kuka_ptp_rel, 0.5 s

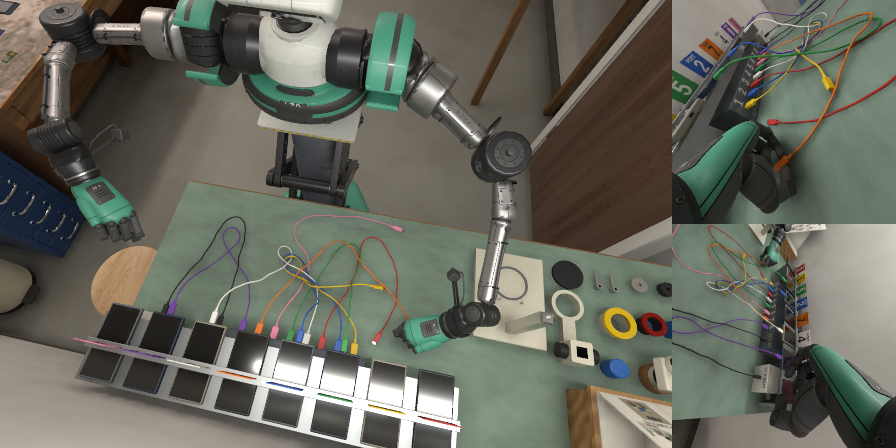R joints 116 85 -104 118 99 -52 -41, 483 -288 235, 35 -16 -92, 42 91 1, 15, tips 17 26 106, 18 68 108, 6 43 74, -10 40 66, -22 39 60. L joints 71 63 -87 64 131 -55 -91, 528 381 -5, 9 -1 -100, -34 94 -4, 5, tips 18 -32 106, 18 -60 107, 6 -45 63, -10 -42 56, -22 -42 51. Torso joints 262. Base. Camera 672 218 909, -41 -9 -91, -20 98 0

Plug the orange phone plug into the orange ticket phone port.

R: PTP_REL {A1 0.06, A2 0.14, A3 0.05, A4 0.17, A5 -0.04, A6 -0.06, A7 0.05}
R: GRIP(14.7)
L: PTP_REL {A1 0.04, A2 1.03, A3 -0.01, A4 1.62, A5 -0.26, A6 0.38, A7 0.55}
L: GRIP(0.0)
L: SET_thumb({thumb_x -0.1, thumb_y -5.8, thumb_z -0.8})
L: SET_index({index_x 2.0, index_y 6.8, index_z -1.1})
L: SET_middle({middle_x 0.0, middle_y 1.0, middle_z 11.1})
L: SET_ring({ring_x -0.3, ring_y 1.8, ring_z 9.7})
L: SET_little({little_x 0.5, little_y 2.6, little_z 8.8})
